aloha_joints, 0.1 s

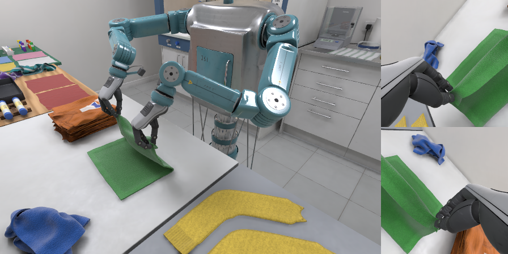R joints 90 37 -94 104 53 -71 70, 532 -129 960, -9 0 -100, 99 8 -9, 0, tips 15 37 125, 21 52 126, 4 50 126. L joints 60 26 -53 99 36 -88 43, 548 115 961, -9 1 -100, -98 16 9, 2, tips 14 -35 125, 22 -52 126, 4 -52 125. Torso joints 331. Base. Camera 829 596 1364, -58 -61 -54, -72 69 0
[1.050, 0.451, -0.928, 1.721, 0.631, -1.535, 0.757, 0.02, 0.014, -0.035, 0.125, 0.022, -0.052, 0.126, 0.004, -0.052, 0.125, 1.563, 0.638, -1.642, 1.813, 0.922, -1.231, 1.227, 0.00, 0.015, 0.037, 0.125, 0.021, 0.052, 0.126, 0.004, 0.050, 0.126, 0.331, 0.000, 0.000, 0.000]

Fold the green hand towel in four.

[1.057, 0.434, -0.931, 1.676, 0.634, -1.528, 0.747, 0.00, 0.016, -0.049, 0.121, 0.020, -0.044, 0.123, 0.005, -0.049, 0.124, 1.556, 0.623, -1.641, 1.773, 0.935, -1.223, 1.212, 0.00, 0.017, 0.051, 0.121, 0.020, 0.042, 0.122, 0.004, 0.046, 0.124, 0.331, 0.000, 0.000, 0.000]
